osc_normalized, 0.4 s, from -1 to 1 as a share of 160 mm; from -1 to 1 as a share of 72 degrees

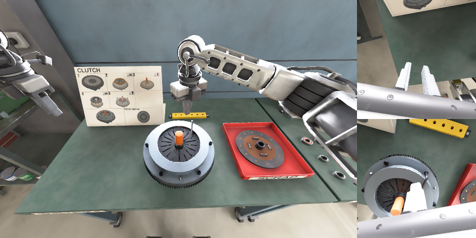R 469 -32 191, 1 1 -100, 49 -87 0, 0. L 420 418 233, 0 0 -100, -34 -94 1, 24. Base. Head 0 45. Camera 121 0 494, 71 0 -71, 0 -100 0

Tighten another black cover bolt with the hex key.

[0.006, -0.016, -0.024, -0.001, 0.000, -0.060, 0.49, 0.000, 0.000, 0.000, 0.000, 0.000, 0.000, 0.57, -0.001, -0.001, -0.001, 0.000, 0.000]
